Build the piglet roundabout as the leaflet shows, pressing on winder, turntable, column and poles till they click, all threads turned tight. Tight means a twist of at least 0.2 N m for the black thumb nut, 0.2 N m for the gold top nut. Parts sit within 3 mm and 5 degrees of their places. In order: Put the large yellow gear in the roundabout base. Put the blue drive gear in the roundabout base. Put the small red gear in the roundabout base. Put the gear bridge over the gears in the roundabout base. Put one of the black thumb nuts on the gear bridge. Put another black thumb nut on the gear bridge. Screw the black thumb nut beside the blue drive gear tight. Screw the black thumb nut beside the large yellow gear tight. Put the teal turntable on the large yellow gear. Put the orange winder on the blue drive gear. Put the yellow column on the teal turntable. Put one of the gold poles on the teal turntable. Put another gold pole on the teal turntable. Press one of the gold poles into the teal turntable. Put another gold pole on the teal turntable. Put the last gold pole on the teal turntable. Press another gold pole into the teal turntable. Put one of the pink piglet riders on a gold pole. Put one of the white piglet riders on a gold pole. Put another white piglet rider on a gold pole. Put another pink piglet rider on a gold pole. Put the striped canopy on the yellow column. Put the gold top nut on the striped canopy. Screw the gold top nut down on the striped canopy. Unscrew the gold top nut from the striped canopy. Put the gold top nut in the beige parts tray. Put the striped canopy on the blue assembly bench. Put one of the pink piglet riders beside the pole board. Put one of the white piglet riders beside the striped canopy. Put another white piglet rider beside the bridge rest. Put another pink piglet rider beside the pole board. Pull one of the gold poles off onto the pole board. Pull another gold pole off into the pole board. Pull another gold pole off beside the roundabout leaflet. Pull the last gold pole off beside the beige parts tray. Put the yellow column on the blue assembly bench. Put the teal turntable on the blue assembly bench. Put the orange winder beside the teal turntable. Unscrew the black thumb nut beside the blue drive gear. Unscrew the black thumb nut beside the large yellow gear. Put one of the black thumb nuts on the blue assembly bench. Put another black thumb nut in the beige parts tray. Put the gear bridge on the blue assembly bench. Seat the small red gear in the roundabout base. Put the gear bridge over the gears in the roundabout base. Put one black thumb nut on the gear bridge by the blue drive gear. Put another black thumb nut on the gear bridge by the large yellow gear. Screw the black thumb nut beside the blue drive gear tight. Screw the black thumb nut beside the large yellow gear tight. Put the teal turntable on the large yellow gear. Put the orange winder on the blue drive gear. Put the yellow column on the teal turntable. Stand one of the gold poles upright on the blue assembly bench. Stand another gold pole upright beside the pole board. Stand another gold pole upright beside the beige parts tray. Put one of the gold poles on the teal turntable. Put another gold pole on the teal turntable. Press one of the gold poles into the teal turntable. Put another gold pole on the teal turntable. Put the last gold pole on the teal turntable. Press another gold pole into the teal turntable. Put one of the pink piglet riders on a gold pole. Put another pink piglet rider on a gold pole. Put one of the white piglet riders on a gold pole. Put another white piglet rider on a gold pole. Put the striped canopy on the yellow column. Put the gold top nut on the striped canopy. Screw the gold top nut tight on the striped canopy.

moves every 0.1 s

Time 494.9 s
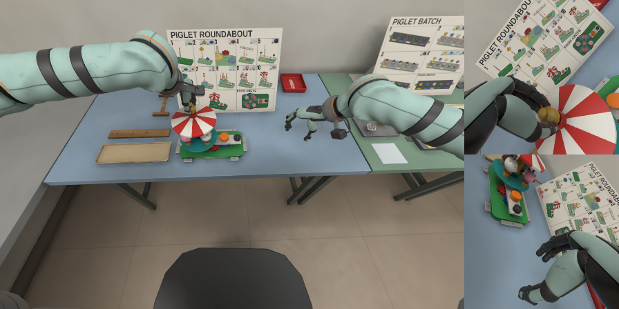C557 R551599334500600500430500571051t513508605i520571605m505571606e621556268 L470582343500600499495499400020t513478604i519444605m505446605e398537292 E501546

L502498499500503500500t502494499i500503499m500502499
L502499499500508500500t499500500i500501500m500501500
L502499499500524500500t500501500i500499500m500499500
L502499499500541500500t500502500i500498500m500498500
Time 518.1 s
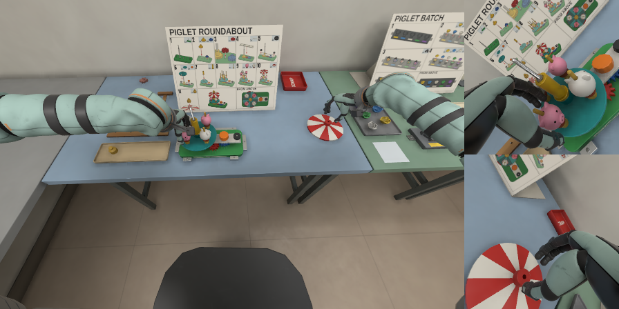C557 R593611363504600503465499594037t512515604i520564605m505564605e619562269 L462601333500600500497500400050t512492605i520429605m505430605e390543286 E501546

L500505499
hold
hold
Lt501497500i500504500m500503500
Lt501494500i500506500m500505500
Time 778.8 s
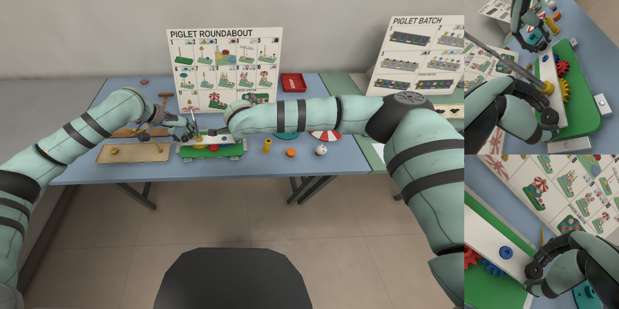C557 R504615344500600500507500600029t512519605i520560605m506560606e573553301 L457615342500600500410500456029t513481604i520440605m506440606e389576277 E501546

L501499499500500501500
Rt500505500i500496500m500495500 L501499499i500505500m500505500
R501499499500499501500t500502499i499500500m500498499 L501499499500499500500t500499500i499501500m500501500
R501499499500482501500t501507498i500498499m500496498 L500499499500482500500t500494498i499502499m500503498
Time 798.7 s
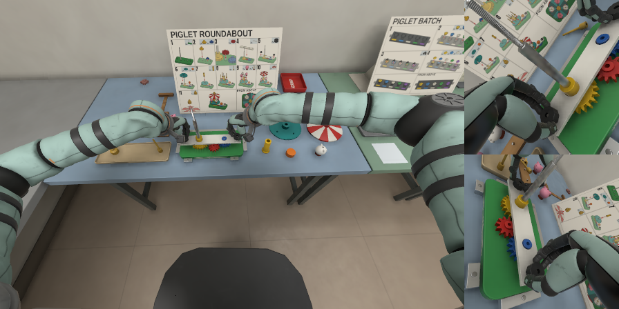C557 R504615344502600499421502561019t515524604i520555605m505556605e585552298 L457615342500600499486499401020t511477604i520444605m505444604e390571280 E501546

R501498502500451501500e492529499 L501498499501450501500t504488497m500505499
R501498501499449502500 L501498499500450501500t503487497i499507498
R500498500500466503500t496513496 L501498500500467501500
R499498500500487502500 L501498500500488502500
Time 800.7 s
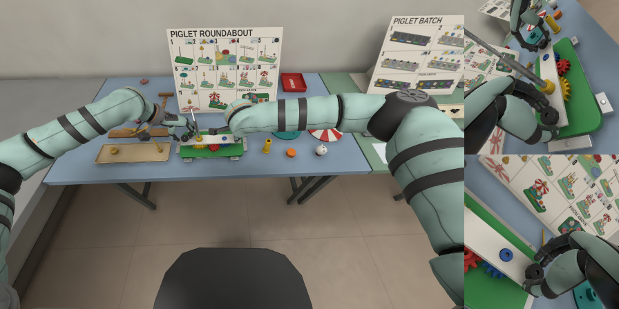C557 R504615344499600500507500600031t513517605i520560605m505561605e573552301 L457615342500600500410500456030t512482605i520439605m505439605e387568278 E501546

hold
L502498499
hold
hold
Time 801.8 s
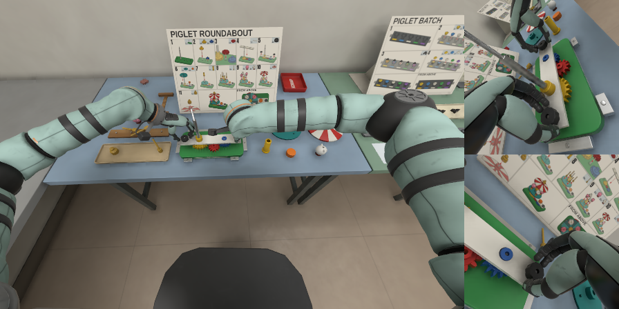C557 R504615344500600500507500600028t513519605i520559605m505560605e573552301 L457615342500600500410500456027t512481605i520440605m505441605e387568279 E501546

Rt500505500 Lt500495500i500504500
R501498499500496500500t500505500i500496500m500496500 L501498499500496501500t500501500i500504500m500504500
R501499499500477500500t500502499i500499500m500499499 L501499499500477501500t500497499i500501500m500500499
R501499499500457500500t500506498i500498499m500498499 L501499499500457501500t501491498i500502499m500502499
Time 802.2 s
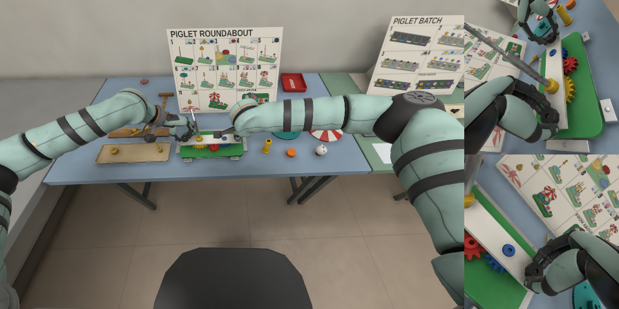C557 R504615344501600499483501599022t514522604i520556605m505557605e576552300 L457615342499600499423498436023t512479604i520443605m505444605e387567278 E501546

R502499498500447501500t500510497i499498499m500496498e529499491 L501498498501448501500t501486496i499504498m500504498
R502498498499446501500t499510497i499497499 L502497499501446500500i499505499m500505499
R502498499500449501500t499510497i499495499m500495498 L502497500501448499500t503488497i499506499m500506498
R501498501500451501500m500494498e504510498 L501497500501451500500
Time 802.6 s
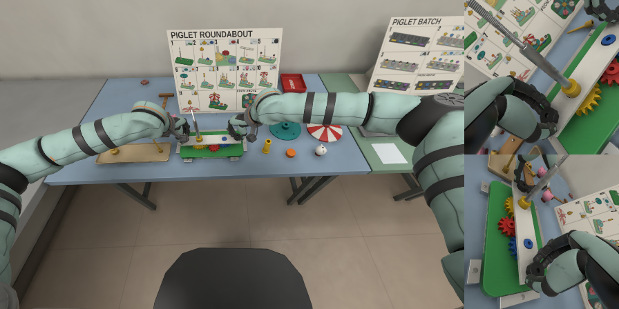C557 R504615344502600500418502557020t514524604i519556605m505557605e586551298 L457616342501600499492499400020t511477604i520444605m505445605e389569280 E501546

R501498501500451501500t499510498i500494499m500493498e494528499 L501497500501450501500
R501498501500449501500i500495499 L502497500501448501500
R500497500500462502500t498511497m500495499 L502497500501463502500
R500498499500483502500 L502497500500485502500
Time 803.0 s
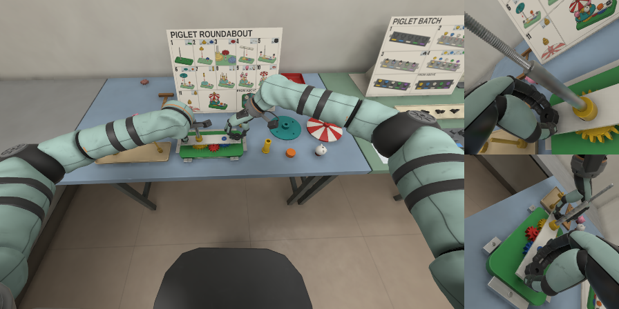C557 R504615344500600500400500500020t515523604i520556605m505556605e581561298 L457615342500600500551500414020t511477604i520444605m505445604e401572288 E501546

R500498499500496501500
L501497499
Rt497510497i499496499 Lt505489498
R500498499500502500500t499505499i500498500m500498499 L501497499500502500500t502495499i500502499m500502499
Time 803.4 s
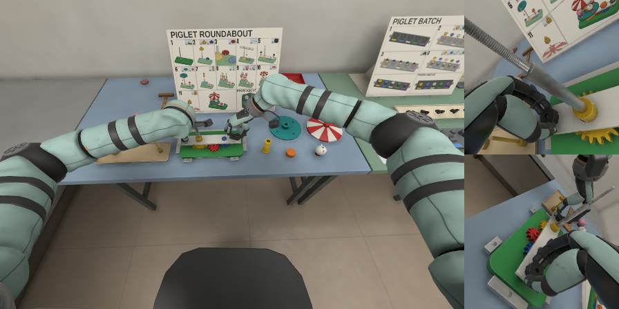C557 R504615344500600500400500499020t515523604i520556605m505556605e581561298 L457615342500600500551500414020t511477604i520444605m505445605e402572289 E501546

R500498499500506500500t501500500i500501500m500501500 L501497499500506500500t500501500i500499500m500499500
R500498500500521499500t500499500 L501498499499521500500
R501499500500539499500t500498500i500502500m500502500 L501498499499539500500t500502500i500498500m500498500
R501498498500548500500t500498500i500502500m500502500 L500498499500548500500t500502500i500498500m500498500
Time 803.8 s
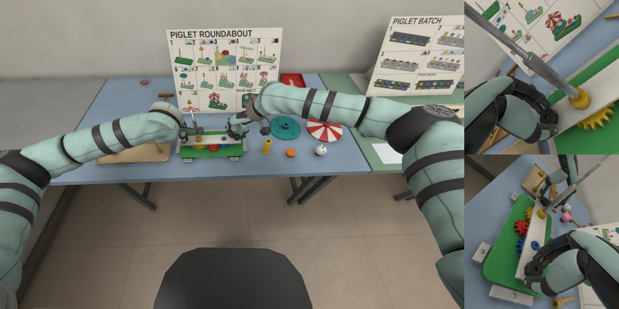C557 R504615344502600500408502540024t515521604i520558605m505558605e585557297 L457615342500600499513499401024t511479604i520443605m505442605e395571285 E501546

R500498497500548501500t500497500i500502500m500503500 L500498498500550500500t500503500i500497500m500497500
R499498498500548501500t500498500i500502500 L500499499500550500500m500498500
R500498500500551500500i500501500 L500500499500551499500
R500498500501553500500t500499500 L499498500500552499500t501501500i500499500m500499500
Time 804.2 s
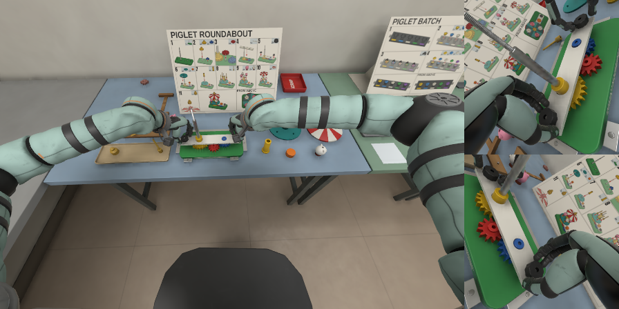C557 R504615344500600499461501592028t515519604i520560605m505560605e583552299 L457616342498600500440499420029t511482604i520440605m505440605e386567278 E501546

R500498500501553499500t499499500m500501500 L499497500500553499500
R500498500501541499500t498499500i500501500 L500497500500541498500t501501500
R500498499501520499500t498499500 L501497500500520498500
R501498498 Lt501500500
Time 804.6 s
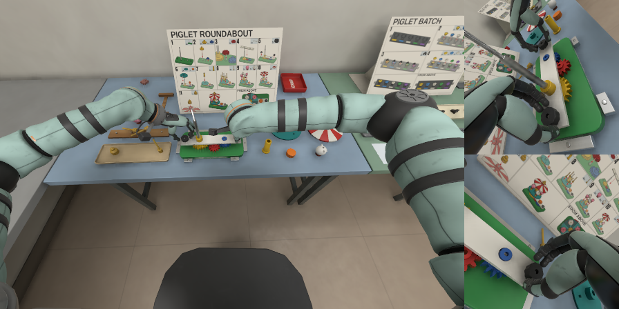C557 R504615344500600500507500600030t513518604i520561605m505561605e574552301 L457615342500600501410500456030t512482604i520440605m505439605e387566279 E501546

L502498498t501500500
hold
hold
hold
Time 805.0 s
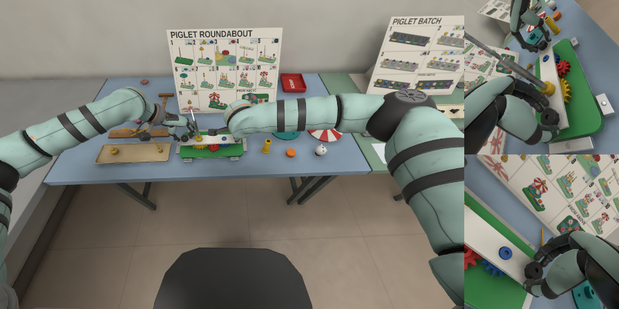C557 R504615344500600500507500600030t513518604i520561605m505561605e573552301 L457615342500600500410500456030t513482604i520440605m505439605e387566279 E501546

L500499499
hold
L500498498
hold
hold
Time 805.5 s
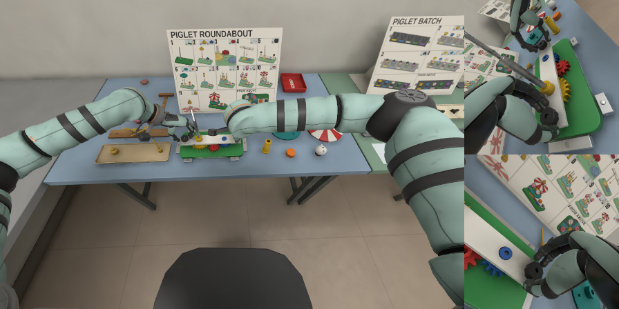C557 R504615344500600500507500600030t513518604i520561605m505561605e573552301 L457615342500600500410500456030t513482604i520440605m505439605e387566279 E501546

Rt500502500i500497500m500497500 L501498500t500498500i500502500m500502500
Rt500505500i500495500m500495500 Lt500496500i500504500m500504500
Lt500496500
R501498499500496500500t500504500i500496500m500495500 L501498499500496500500t500496500i500504500m500504500
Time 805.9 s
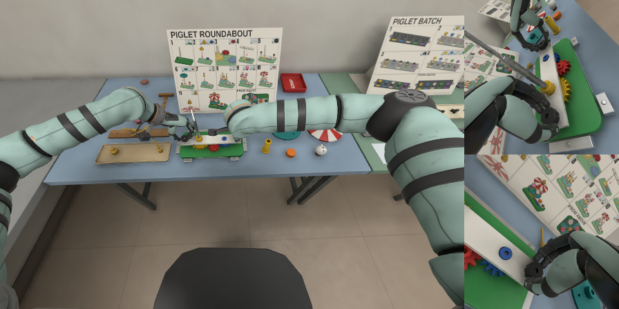C557 R504615344500600500507500600023t513521604i520557605m505557605e573552301 L457615342500600500410500456024t513480604i520443605m505443605e387566279 E501546

R501498499500477501500t500501500i499499500m500499500 L501498499499477501500t500499500i500503500m500503500
R501499499500457501500t500507498i499497499m500498499 L501499498499457501500t500496500i500501500m500501500e496498497
R502499498500447500500t501512497i499496499m500496498e529498492 L502498498500448501500t501491498i499503499m500503499
R501499498500446500500t500512497i499495499m500495498 L501498499501446500500t502487497i499505499m500505498
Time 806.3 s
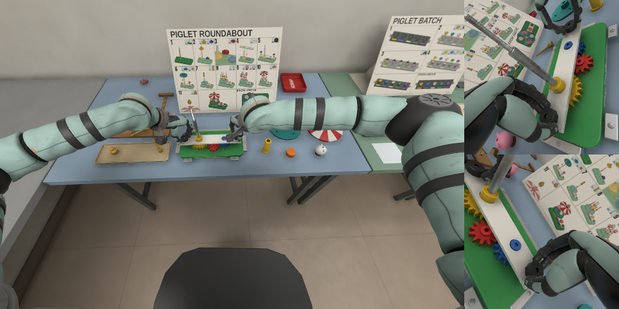C557 R504615344501600499454501589020t514524604i520556605m505557605e583552299 L457615342499600498446498416022t512478604i520444605m505443605e386565278 E501546

R501498499500448501500t500511497i499493498m500492497 L500498500502448500500i499506498
R501498500500451501500e503509497 L500498500501451500500t502487496i499508498m499508497
R501498501500451501500e494528498 L501498500501450501500
R500498500499449501500t499511497m500494498 L501498499500448501500
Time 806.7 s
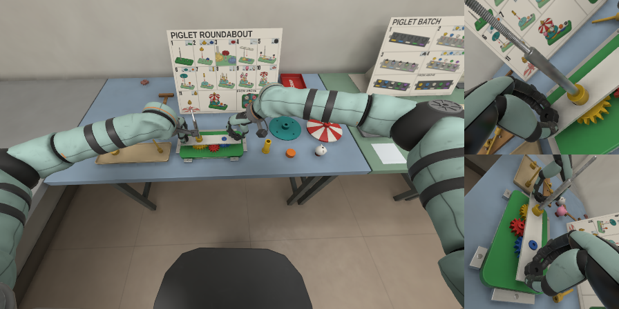C557 R504615344502600500405502532019t515524604i520556605m505556605e585557297 L457616343501600499521499402020t513477604i520444605m505445605e395569285 E501546

R500498499500462502500 L501497499501463501500m500506498
R499498498500483502500 L501497500501485502500
L500497499
hold
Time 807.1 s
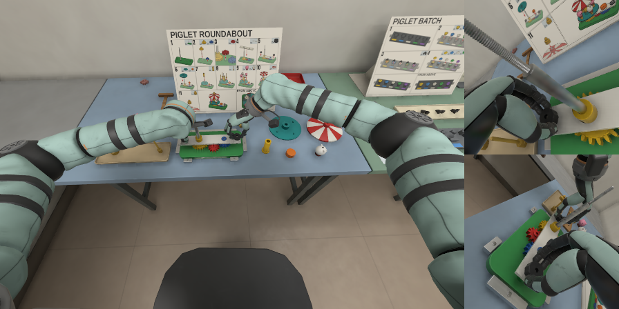C557 R504615344500600500400500498019t514523604i520555605m504555605e580561298 L457615342500600500552500414020t512477604i520445605m505445605e401570289 E501546

Lt503490498i499505499m500505499
Lt502491498i500504499m500504499
R500498499500501500500t499508498i500496499m501496499 L500497499500501500500t502494499i500503499m500503499
R500498499500504500500t500502500i500499500m500499500 L500498499500503500500t500498500i500501500m500501500
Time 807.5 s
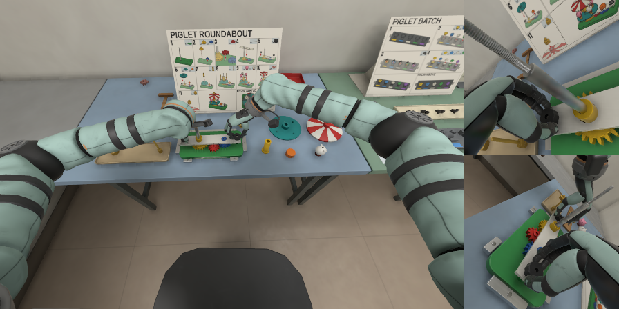C557 R504615344500600500400500500020t514523604i520555605m505556605e580561298 L457615342500600500550500414021t512478604i520445605m505445605e401570289 E501546

R500498499500512500500t500499500i500501500m500501500 L500498499499511500500t499500500i500499500m500499500
R501498499500530499500t500499500i500502500m499501500 L501498498499530500500t500501500i500498500m500498500
R501499499500545499500t500498500i500502500m500502500 L501499498500545500500t500501500i500498500m500497500
R500499498501548500500t500498500i499502500m500503500 L500498499500549499500t500503500i500497500
